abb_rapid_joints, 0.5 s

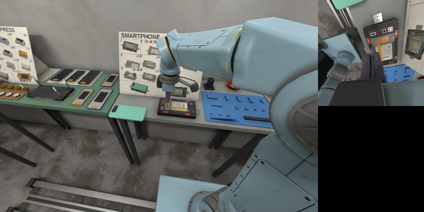R joints -29 3 5 104 -25 85 -78, 380 211 99, 1 1 -100, 100 -6 1, 7. Torso joints 258. Base. Head 8 46. Camera 19 196 426, 69 10 -72, 14 -99 0
MoveAbsJ [-28.9,3.2,4.5,104.3,-24.7,85.3,-77.8], vmax, fine, tool0;
g_MoveTo 7.0;
Set_torso [257.5];
Set_base [0.0,0.0,0.0];
Set_head [8.1,46.0];

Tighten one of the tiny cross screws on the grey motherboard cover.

MoveAbsJ [-30.8,4.1,2.8,104.1,-25.0,84.9,-20.4], vmax, fine, tool0;
g_MoveTo 0.5;
Set_base [0.0,-0.1,0.0];
